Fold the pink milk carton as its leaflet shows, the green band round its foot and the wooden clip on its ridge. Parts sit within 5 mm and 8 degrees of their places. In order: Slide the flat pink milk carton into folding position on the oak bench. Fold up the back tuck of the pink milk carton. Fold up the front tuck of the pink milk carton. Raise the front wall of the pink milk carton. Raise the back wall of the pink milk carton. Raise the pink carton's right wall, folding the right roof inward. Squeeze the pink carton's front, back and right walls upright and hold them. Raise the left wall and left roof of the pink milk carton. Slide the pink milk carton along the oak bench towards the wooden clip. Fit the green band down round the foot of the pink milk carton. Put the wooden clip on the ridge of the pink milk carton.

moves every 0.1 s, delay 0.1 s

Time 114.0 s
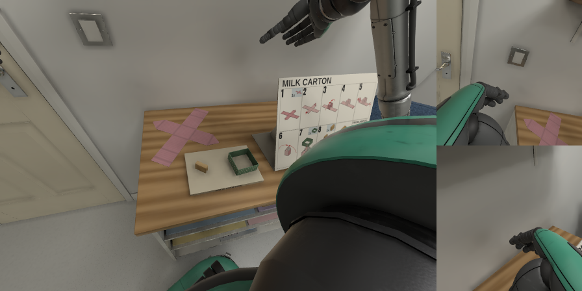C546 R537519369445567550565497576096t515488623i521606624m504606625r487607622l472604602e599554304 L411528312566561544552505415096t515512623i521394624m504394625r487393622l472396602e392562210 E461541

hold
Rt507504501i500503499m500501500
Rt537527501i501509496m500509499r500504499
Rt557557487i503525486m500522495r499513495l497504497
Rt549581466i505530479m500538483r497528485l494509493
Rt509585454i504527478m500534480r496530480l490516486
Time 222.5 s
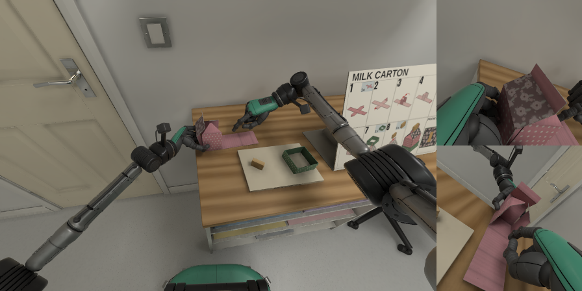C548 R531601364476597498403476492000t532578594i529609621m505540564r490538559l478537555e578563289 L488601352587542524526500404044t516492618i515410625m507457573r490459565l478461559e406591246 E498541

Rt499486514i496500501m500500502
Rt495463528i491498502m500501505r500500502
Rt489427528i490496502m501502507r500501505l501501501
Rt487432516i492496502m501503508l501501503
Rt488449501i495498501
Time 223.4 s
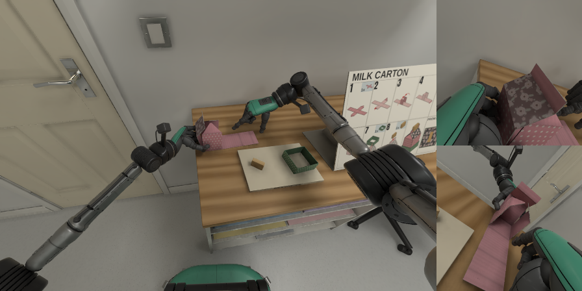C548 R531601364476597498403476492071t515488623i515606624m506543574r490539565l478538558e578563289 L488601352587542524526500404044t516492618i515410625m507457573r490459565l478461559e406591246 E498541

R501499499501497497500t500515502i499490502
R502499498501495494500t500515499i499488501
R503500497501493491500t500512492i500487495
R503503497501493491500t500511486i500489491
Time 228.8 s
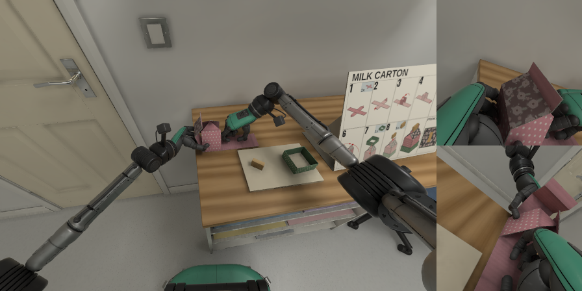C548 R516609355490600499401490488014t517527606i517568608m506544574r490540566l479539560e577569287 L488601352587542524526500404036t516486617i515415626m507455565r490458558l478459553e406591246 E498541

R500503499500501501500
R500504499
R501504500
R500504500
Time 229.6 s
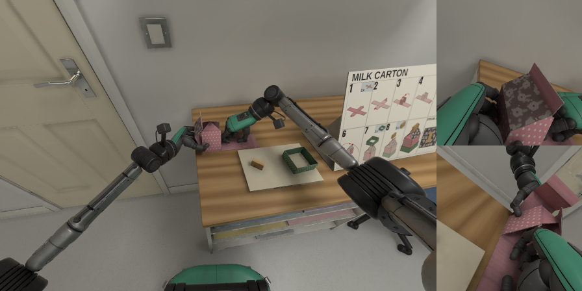C548 R516611355489599499401489489014t517527606i517568608m506544574r490540566l479539560e577570286 L488601353587542524526500404036t515486617i515415626m507455565r490458558l478459553e406591246 E498541

hold
Rt501499501
hold
R500500499
R500501499
R500503499
R500503500
hold
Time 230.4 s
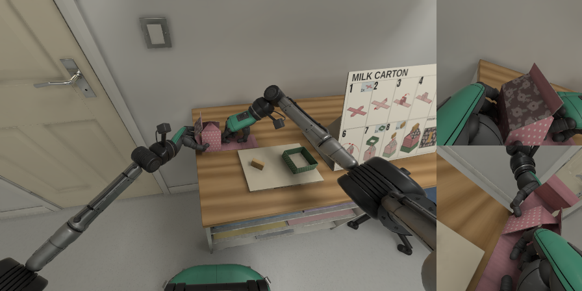C547 R516611355489599499401489488014t517527606i517568608m506544574r490540566l479539560e577570286 L488601353587542524526500404036t515486617i515415626m507455565r490458558l478459553e406591246 E498541

Rt501499502
hold
Rt500499502 Li500501500
R500504500 L500500500501500500500t500501500
Rt500498502 L500500499503500501500i499500500m500500501r500500501
L500500499505500501500l500501501
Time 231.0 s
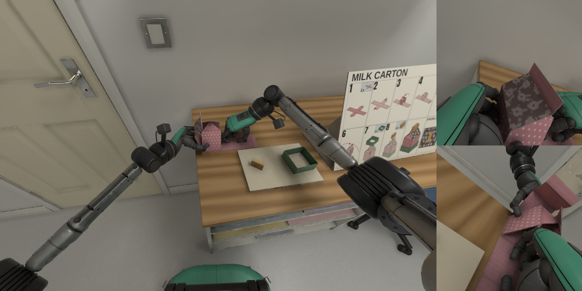C547 R516611355490599499401490489014t517527606i517568608m506544574r490540566l479539560e577570287 L488601352587542525526502404037t515487617i515415626m507455566r490458558l478459553e406591246 E498541

L500500499505500501500m500501502
R500505500 L500501499505500500500i501500500r500501501
L501501499505500500500l501500501
L501501499505500501500t499500500m500500501r500500501
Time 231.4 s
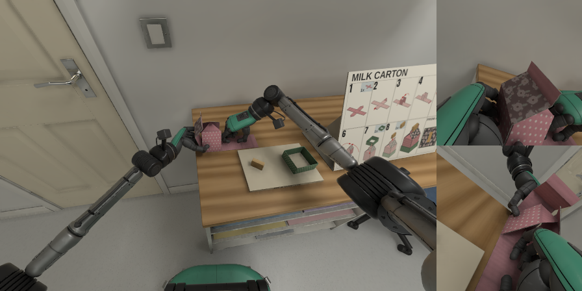C547 R516611355490599499401490489014t518527606i517568608m506544574r490540566l479539560e577570287 L488601352587541528526509404038t516488617i515413626m507456567r490459560l478460554e407592244 E498541

L500500499504500501500t499501500i500501500
L500500499504500501500m500500501l500500501
L500500499505500501500r499500501
hold
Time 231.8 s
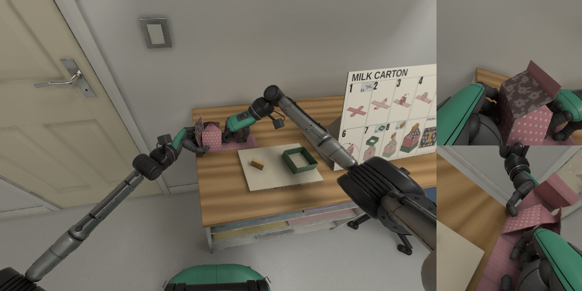C547 R516611355490599499401490489014t518527606i517568608m506544574r490540566l479539560e577570287 L488601352586540530526516405039t516489617i515413625m507456568r490458561l479460555e407593242 E498541

Rt499497502 L501501500
Li500501500
Rt499496502 Lt500499499m500500501
hold
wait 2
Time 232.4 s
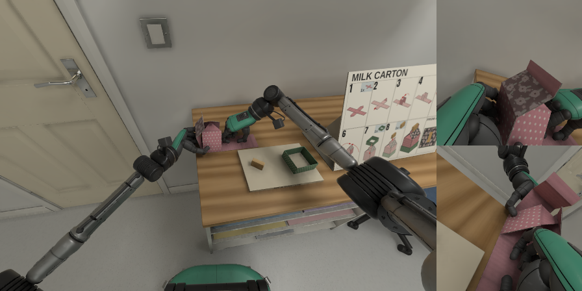C547 R516611355490599499401490488014t517526606i517568608m506544574r490540566l479539560e577570287 L488601351586540531526517405039t516488616i515413625m507456569r490459561l478460555e408593242 E498541

hold
Rt500496503 L500500501
L500500502
hold
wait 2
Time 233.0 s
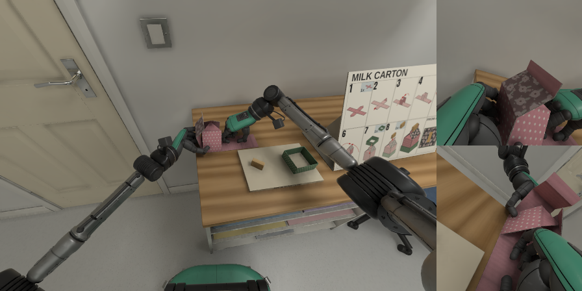C547 R516611355490599499401490488015t517526606i517568608m506544574r490540566l479539560e577570287 L488601352586540531526517405039t516488616i515413625m507456569r490459561l478460555e408593242 E498541

Rt499496503 L500500500500503500500t498500500
L499500499500506500500t499500500i500501500
L498500499500507500500t500501501i500499500
R501505500 L498501500500507500500t501501503i500498501
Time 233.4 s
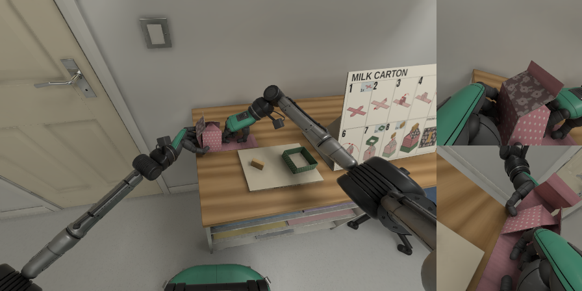C547 R516611355490599499401490488015t517526606i517568608m506544574r490540566l479539560e577570287 L488601351588540526521517404039t515489616i515413625m507456569r490459561l478460555e402588246 E498541

L499500499500508500500t500502504i500497500
L499500499500508500500t500500503i500499500
L500500499500507500500
Rt500496502 L497500500500506500500t499500501
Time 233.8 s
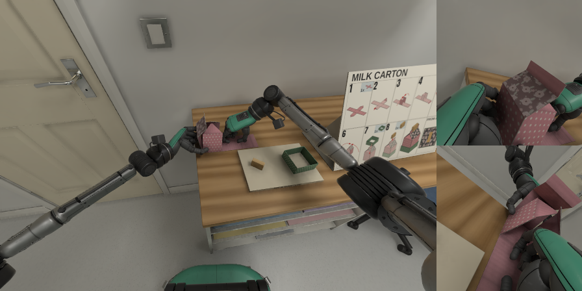C547 R516611355490599499401490488015t517526606i517568608m506544574r490540566l479539560e577570287 L488601350590540516510517402043t516491620i515409625m507456569r490459561l478460555e394576254 E498541

L496500501t499501501
Lt499501501
L501501500t498500501i501501501
Rt500497502 L503500501i501502501
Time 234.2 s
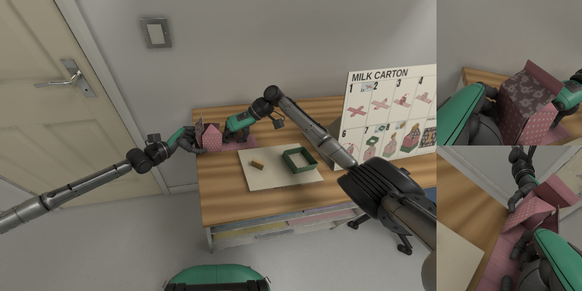C547 R516611355490599499401490488015t517526606i517568608m506544574r490540566l479539560e577570287 L487601350591540513506517402044t515492622i515409625m507456569r490459561l478460555e391571258 E498541

L504500501
Rt500497501 L504500501t500503502i500499500m500500505r500501505l501501504
L503500501t501500502i500501500m500500503r500501503l501501503
L503500501i500501500m500500501r500500501l500500501
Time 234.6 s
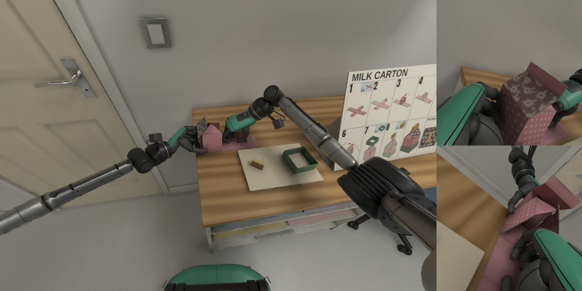C547 R516611355490599499401490488015t517526606i517568608m506544574r490540566l479539560e577570287 L488601350591540513506517402046t514494623i515408626m507457572r490459564l479461558e392572258 E498541

Rt500497501 Lt501498500m500500498r500500498l500500498
Lm500500498
R501505500t500498500 Lt500499500m500500498r500500498
Ll500499499
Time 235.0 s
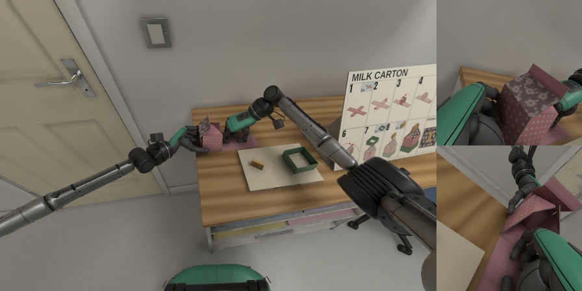C547 R516612355490599499401490488015t517526605i517568608m506544574r490540566l479539560e577570286 L488601350591540513506517402045t515493624i515409626m507456571r490460563l479461557e392572258 E498541

R500499500500500500500
R500493500
R501488501500500501500 Lt499499500l501500500
R501487501499501504500t501501501
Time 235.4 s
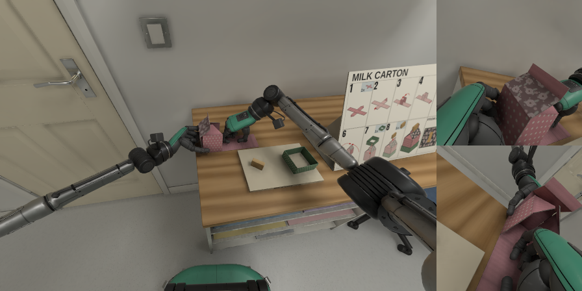C548 R516610354490599499401490488016t517525605i517568608m506544574r490540566l479539560e577569286 L489601350591540513506517402045t515493624i515409626m507456570r490459562l478460556e392572257 E498541

R501488500498502508500
R502488501496504512500t500501501
R502486502496505514500 Lt500499500
R502484502495505516500
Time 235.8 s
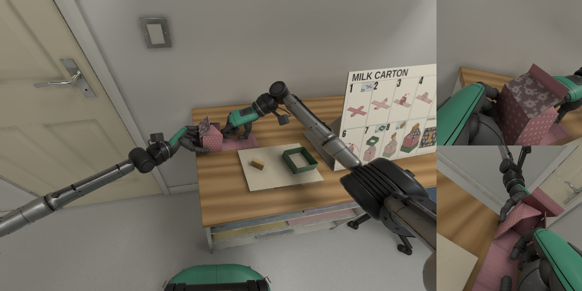C548 R516605355477597496403477493015t517526606i517568608m506544574r490540566l479539560e579570285 L489601350591540513506517402045t514493624i515409626m507456570r490459562l479460556e392572258 E498541

R502484501495505517500
R500485502495505517500
R498486502495505517500
R494485502494505516500
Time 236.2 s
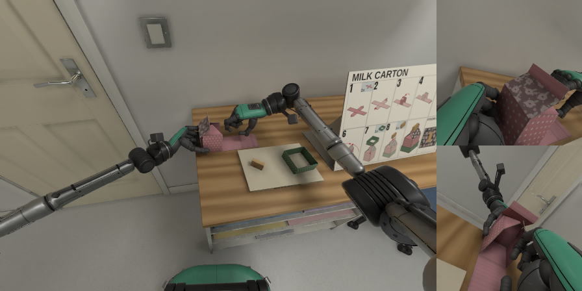C548 R515598356454589493411454502015t517526606i517568608m506544574r490540566l479539560e579574283 L488601350591540513506517402045t514493624i515409626m507456570r490459562l479460556e392572258 E498541

R492486501493505516500
R490486501493504516500
R490487501493504516500
R489487501493505516500
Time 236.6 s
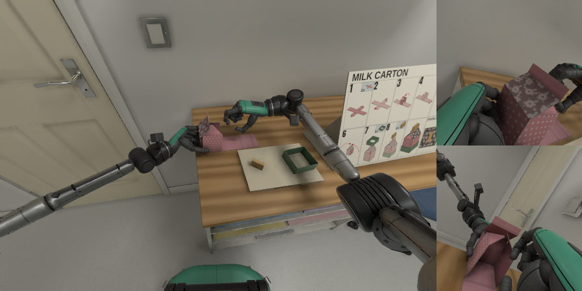C548 R511591356434575489425436513015t517526606i517568608m506544574r490540566l479539560e576577281 L488601350591540513506517402045t514493624i515409626m507456570r490459562l479460556e392572257 E498541

R488489501493505515500
R483493500495504513500
R479498499496502510500
R480500498497501508500e490506498
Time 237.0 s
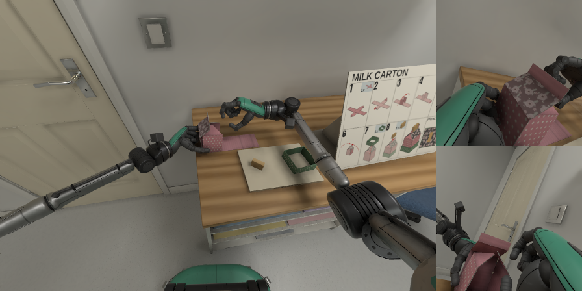C548 R505587357420559488440423523015t517526606i517568608m506544574r490540566l479539560e571581279 L488601350591540513506517402045t514493624i515409626m507456570r490459562l479460556e392572257 E498541

R485501498497501505500e494504498
R492501499498501503500
hold
R500500500
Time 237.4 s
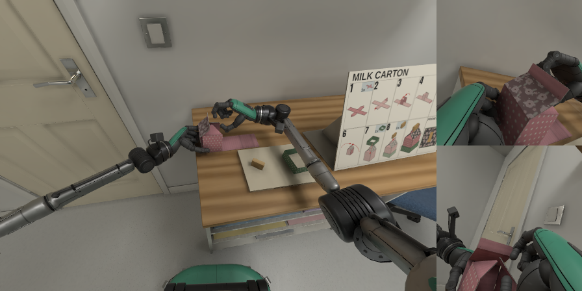C548 R499587356416553487446420527015t517526606i517568608m506544574r490540566l479539560e569582279 L489601350591540513506517402045t514493624i515409626m507456570r490459562l479460556e392572257 E498541

hold
hold
R498503498501500499500
R495506497501501499500
R496507497
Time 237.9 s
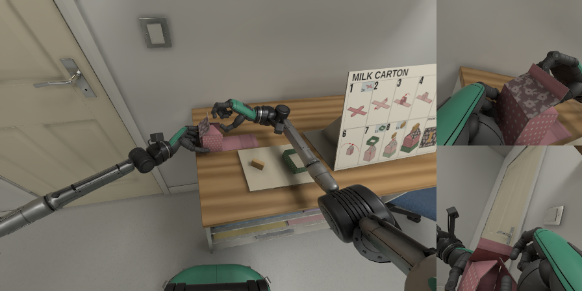C548 R499588356416553487445420526015t517526606i517568608m506544574r490540566l479539560e569583278 L488601350591540513506517402045t514493624i515409626m507457570r490459562l479460556e392572257 E498541

R497506497
R499506497
R500505497
R501504498
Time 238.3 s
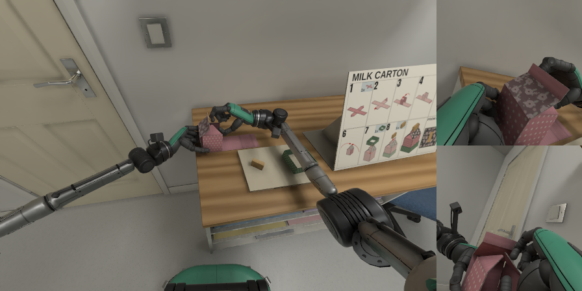C548 R498591355416553488445421526015t517526606i517568608m506544574r490540566l479539560e568584277 L488601350591540513506517402045t514493624i515409626m507457570r490459562l479460556e392572257 E498541

R501503499
hold
Ri500499500
hold
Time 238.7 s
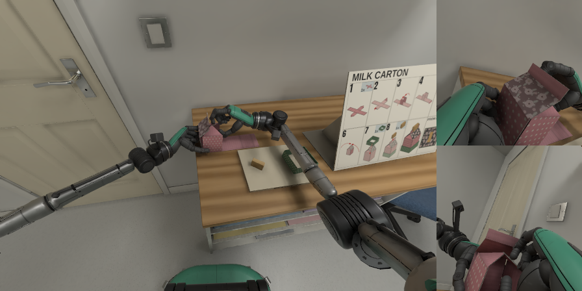C548 R498592354416553488445420526015t517526606i517568608m506544574r490540566l479539560e568584277 L489601350591540513506517402046t514493624i515409626m507457570r490459562l479460556e392572257 E498541

hold
hold
R500497501i500499499
R502495502
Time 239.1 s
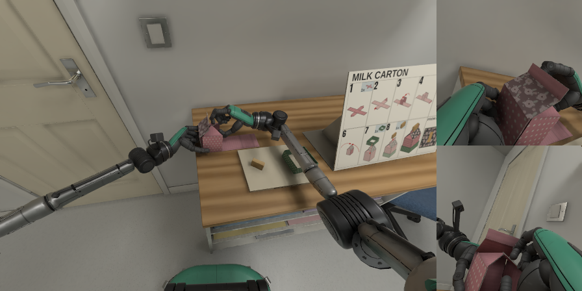C548 R498592354416553488445420526015t517526606i517568608m506544574r490540566l479539560e568584277 L489601350591540513506517402046t514493624i515409626m507457570r490459562l479460556e392572257 E498541

R508492504501499498500
R517490505502499495500
R527492506504498491500
R534497505506496488500
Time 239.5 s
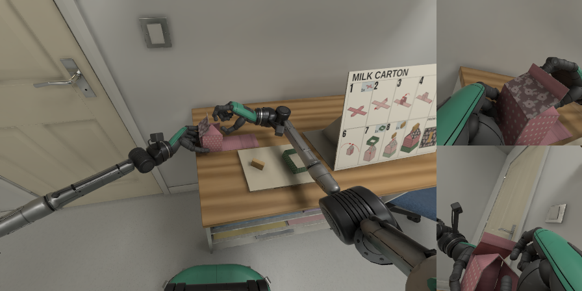C548 R503589356419558488441423524015t517526606i517567607m506544574r490540566l479539560e572581279 L489601350591540513506517402045t514493624i515409626m507457570r490459562l479460556e392572257 E498541

R531501504506495485500
R524505502506495484500
R520507500506495484500
R519508500506495484500
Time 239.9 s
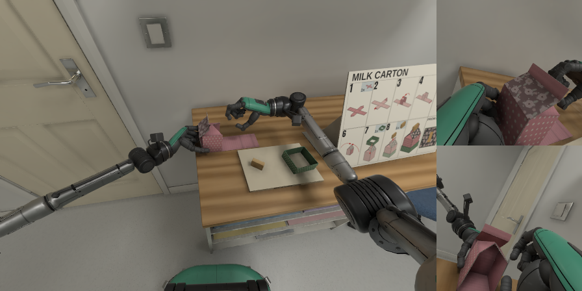C548 R515590357434574489425435514015t517526606i517567607m506544574r490540566l479539560e578575282 L488601350591540513506517402045t514493624i515409626m507457570r490459562l479460556e392572257 E498541

R518508500505494484500
R518508500505494484500
R519508500506494484500
R518508500506494484500
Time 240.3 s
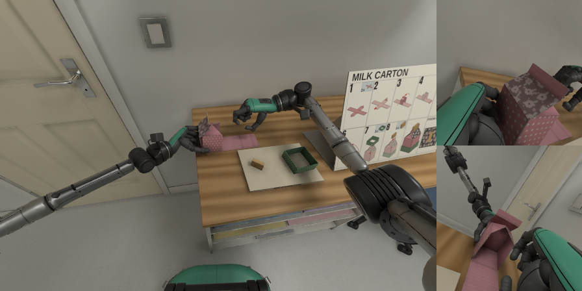C548 R524595357454588490411454502015t517526606i517567607m506544574r490540566l479539560e581570284 L488601350591540513506517402045t514493624i515409626m507457570r490459562l479460556e392572257 E498541

R518508500505494484500e509486503
R518508499505495484500
R517509499506495485500
R515510499505495486500
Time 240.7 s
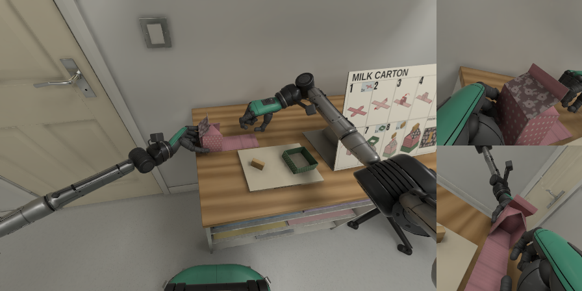C548 R532599357476597495403475492015t517526606i517567607m506544574r490540566l479539560e584565286 L489601350591540513506517402045t514493624i515409626m507457570r490459562l479460556e392572257 E498541

R511515500504496489500
R507518500503497493500
R503518500
R501513500
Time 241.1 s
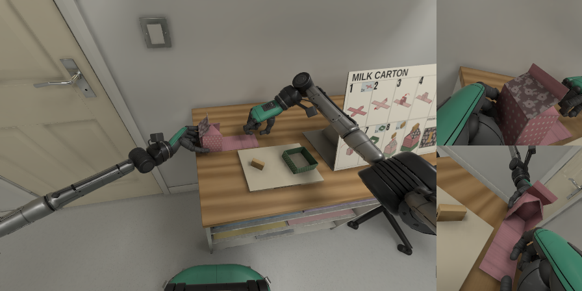C548 R537605357490599499402490486015t517526606i517567607m506544574r490540566l479539560e585565286 L489601350591540513506517402045t514493624i515409626m507457570r490459562l479460556e392572257 E498541

R500507499
hold
R500500500
hold
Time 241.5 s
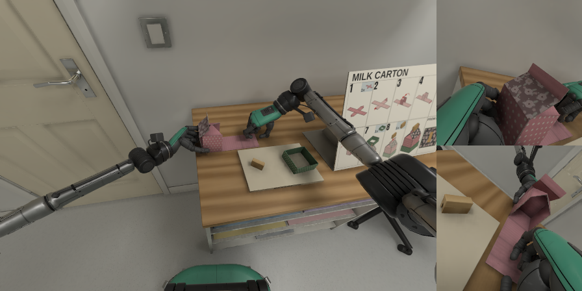C548 R537608357490599499402489486015t517526606i517567607m506544574r490540566l479539560e584566285 L488601350591540513506517402045t514493624i515409626m507457570r490459562l479460556e392572257 E498541

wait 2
R500501499
R500502498500501500500
R500503498
R500503499499501500500
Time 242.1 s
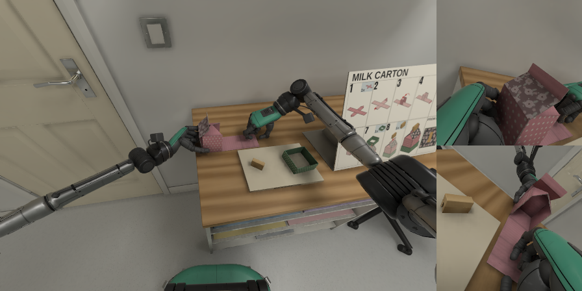C548 R537609357490599499401490487015t517526606i517567607m506544574r490540566l479539560e585567285 L488601350591540513506517402045t514493624i515409626m507457570r490459562l479460556e392572257 E498541

R500504499
R500504500
R500504500
R500504500
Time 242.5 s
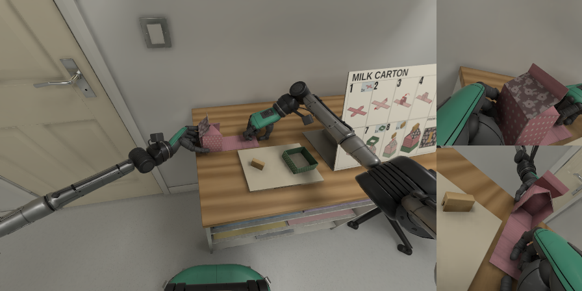C548 R537611357490599498401489487015t517526606i517567607m506544574r490540566l479539560e584567285 L488601350591540513506517402045t514493624i515409626m507457570r490459562l479460556e392572257 E498541

R500505499
R500505500
R500499500
Rt500500501i500500501
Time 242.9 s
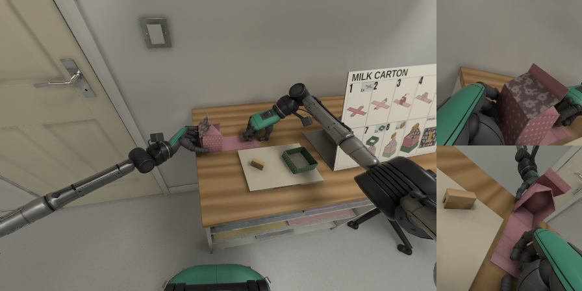C547 R537611357490599498401490487014t517526606i517567607m506544574r490540566l479539560e584567285 L488601350591540513506517402045t514493624i515409626m507457570r490459562l479460556e392572258 E498541

hold
hold
R500500499
hold
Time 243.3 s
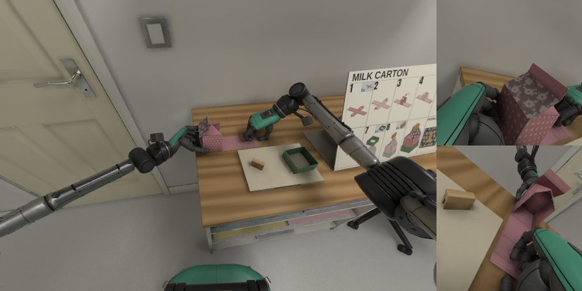C548 R537611357490599498401489487014t517526607i517567608m506544574r490540566l479539560e584567285 L489601350591540513506517402045t514493624i515409626m507457570r490459562l479460556e392572258 E498541

hold
R499501499501500500500
R498502499
R495502499
R492502498500501500500
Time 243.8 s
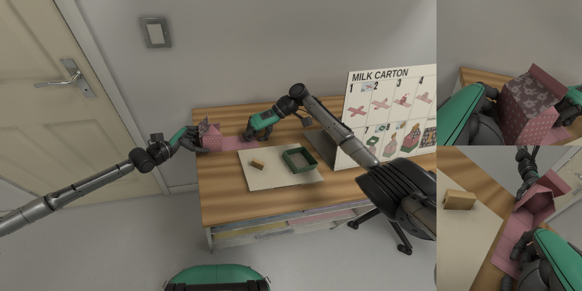C547 R537611357490599499401490487014t517526606i517567608m506544574r490540566l479539560e584568284 L488601350591540513506517402045t514493624i515409626m507457570r490459562l479460556e392572258 E498541

R492502498
R493502499500500500500
R493502499
R493502499
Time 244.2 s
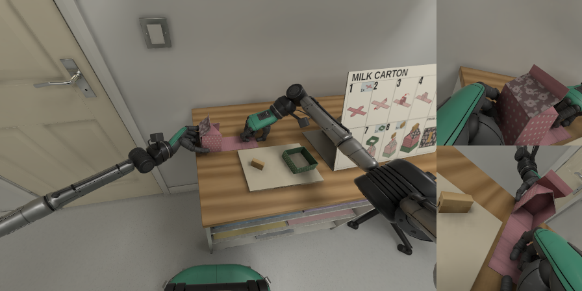C547 R534612356490600499401490488014t517526606i517567608m506544574r490540566l479539560e584568284 L488601350591540513506517402045t514493624i515409626m507457570r490459562l479460556e392572258 E498541

hold
R496501499
R497498499499500505500
R497493499498500510500
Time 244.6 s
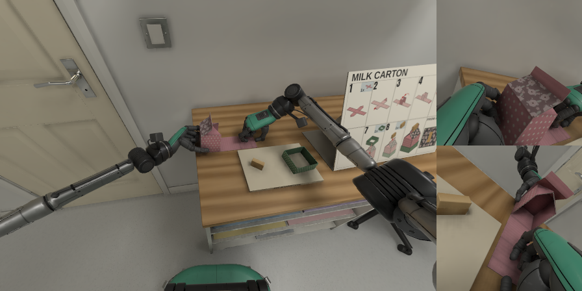C547 R533611356490599499401490488015t517525607i517567608m506544574r490540566l479539560e583569284 L488601351591540513506517402045t514493624i515409626m507457570r490459562l479460556e392572257 E498541

R497488500498500513500
R495483500498499513500t500502499
R493482499499499511500
R492482498499500509500t500502499
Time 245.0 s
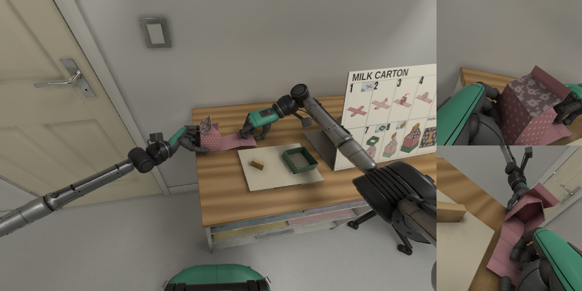C548 R531606356473596497405473488015t518525607i517567608m506544574r490540566l479539560e583569284 L488601350591540513506517402045t514493624i515409626m507457570r490459562l479460556e392572257 E498541

R490484498499500507500
R488485499499500505500t500502499
R486487498499500505500
R484489498499500504500t499502499
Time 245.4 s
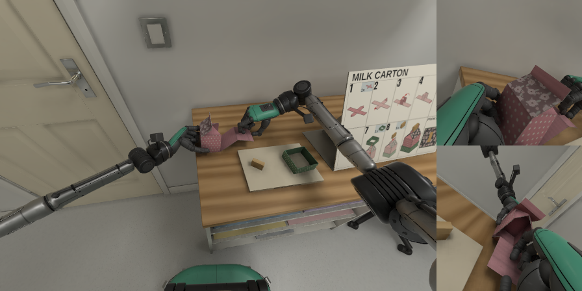C548 R527599355464593496407464488015t518526606i517567608m506544574r490540566l479539560e582570284 L488601350591540513506517402045t514493624i515409626m507457570r490459562l479460556e392572257 E498541

R483492497500500504500
R482494497500500504500
R482498497499500504500
R482501498499500504500i500500499
